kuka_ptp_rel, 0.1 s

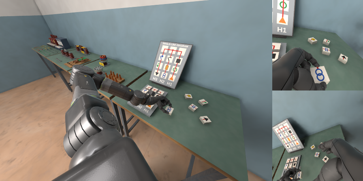R joints 73 41 -35 108 -90 73 -100, 460 -61 373, -22 87 -45, 97 14 -20, 96, tips 15 -12 123, 21 106 124, 4 106 125, -13 107 122, -28 104 102. L joints 38 91 -68 127 -16 -14 156, 413 274 80, 32 -74 -59, -93 -36 -5, 24, tips 15 -20 124, 16 -73 126, 6 -45 62, -10 -42 56, -22 -42 51. Torso joints 296. Base. Head 57 39. Camera 56 73 547, 40 65 -64, 84 -54 -3

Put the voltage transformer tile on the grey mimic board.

L: PTP_REL {A1 7.16, A2 1.40, A3 -7.28, A4 -0.71, A5 -5.93, A6 2.02, A7 4.79}
L: GRIP(8.8)
